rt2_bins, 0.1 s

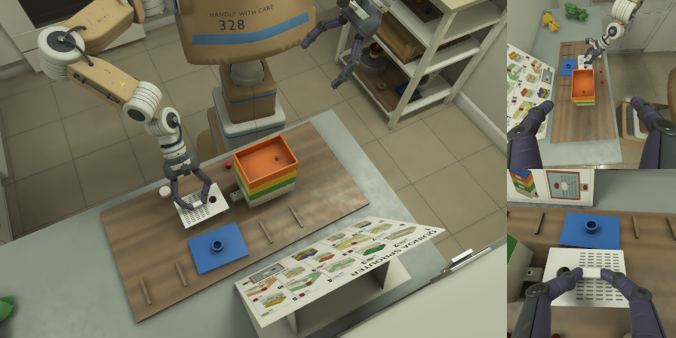R 520 -281 76, 63 13 -77, 19 -98 0, 20, tips 0 -18 145, 0 18 145. L 427 60 403, 11 -65 -75, -99 -16 0, 112, tips 0 65 146, 0 -64 147. Base. Camera 960 -238 988, -47 13 -87, 27 96 -1

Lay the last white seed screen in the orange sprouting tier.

0 128 129 145 129 128 127 246 128 128 128 128 128 128 128 128 128 128 128 128 28 128 128 128 128 128 128 128 128 128
